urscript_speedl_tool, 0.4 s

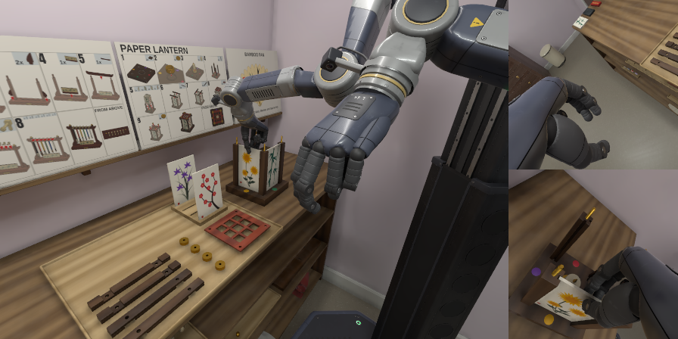R -5 308 850, -3 100 -1, 59 3 81, 0, tips 14 38 124, 21 52 124, 4 52 123, -10 40 66, -22 39 59. L 98 171 297, 0 100 0, 81 0 59, 34, tips 15 -22 125, 23 -71 125, 6 -71 125, -10 -40 66, -21 -39 60. Base. Camera 498, 1 41 91, 100 -3 0

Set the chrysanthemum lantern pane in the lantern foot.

speedl(in_tool([0.000, 0.000, 0.000, 0.00, 0.00, 0.00]), a=5) # right
rq_move(246) # right
set_thumb([0.000, -0.034, 0.010]) # right
set_index([0.001, 0.021, 0.006]) # right
set_middle([0.000, 0.017, 0.007]) # right
set_ring([0.000, 0.000, 0.000]) # right
set_little([0.000, 0.000, 0.000]) # right
speedl(in_tool([0.000, 0.000, 0.000, 0.00, 0.00, 0.00]), a=5) # left
rq_move(164) # left
set_thumb([0.000, 0.000, 0.000]) # left
set_index([0.000, 0.000, 0.000]) # left
set_middle([0.000, 0.000, 0.000]) # left
set_ring([0.000, 0.000, 0.000]) # left
set_little([0.000, 0.000, 0.000]) # left
set_base([0.000, 0.000, 0.000])
